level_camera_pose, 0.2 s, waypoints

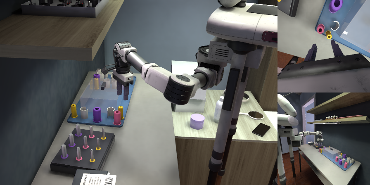R -57 626 1170, 0 100 0, -56 0 83, 48. Base. Camera 1555, 1 46 89, 100 -3 0
R486656542500600500444500583048 B500500500

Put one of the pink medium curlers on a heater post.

R479664536500600500438500579048
